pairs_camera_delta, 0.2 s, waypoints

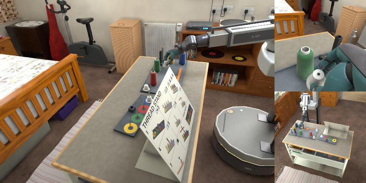R 212 -210 1298, -40 83 38, -36 -53 77, 24, tips 15 29 122, 24 67 122, 6 68 122, -8 29 70, -16 30 59. Base. Camera 703, -8 -80 -59

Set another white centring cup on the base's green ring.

position x=-3 y=-39 z=-29 rotation rx=+0.0 ry=-0.1 rz=+0.1 grip=-15 thumb thumb_x=+1 thumb_y=+13 thumb_z=-4 index index_x=-1 index_y=-7 index_z=-1 middle middle_x=+0 middle_y=-8 middle_z=-3 ring ring_x=+0 ring_y=-1 ring_z=-4 little little_x=+0 little_y=+0 little_z=-2
